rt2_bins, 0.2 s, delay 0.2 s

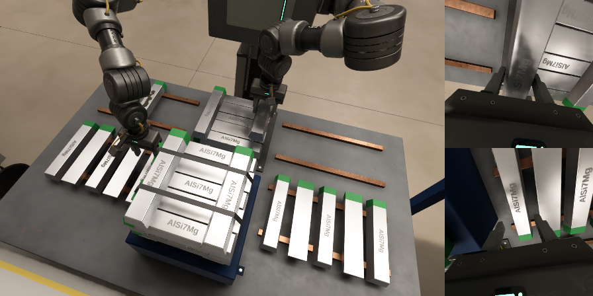R 615 -222 104, 0 1 -100, -1 -100 -1, 62. L 331 96 124, 0 0 -100, -2 -100 0, 54. Base. Camera 960 121 788, -54 -15 -83, -29 96 2

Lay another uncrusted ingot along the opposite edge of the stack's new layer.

0 128 128 128 128 128 128 112 128 128 128 128 128 128 154 130 128 128
